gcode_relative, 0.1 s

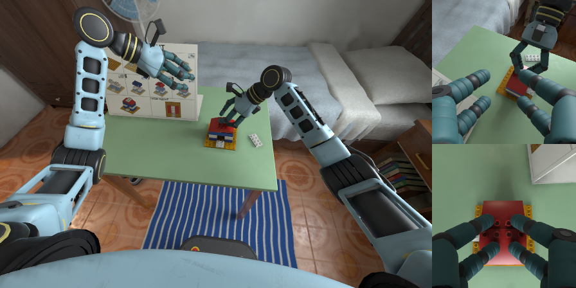R 550 25 827, 1 60 -80, 100 -2 0, 18, tips 19 -19 130, 19 15 129, -19 13 128, -19 -13 128. L 554 154 986, 34 -68 -64, -89 -45 0, 31, tips 19 24 131, 19 -23 131, -19 -24 131, -19 24 131. Base. Camera 126 9 1261, 58 7 -82, 12 -99 0

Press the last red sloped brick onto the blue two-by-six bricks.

T1 G91 G1 X-0.6 Y0.0 Z-2.4 A0.0 B0.0 C0.0 S32.2
T1 M100 (middle) 0.0 1.2 0.1
T1 M100 (ring) 0.0 -1.2 0.0
T2 G91 G1 X-0.6 Y-0.1 Z0.3 A0.0 B0.0 C0.0 S31.6
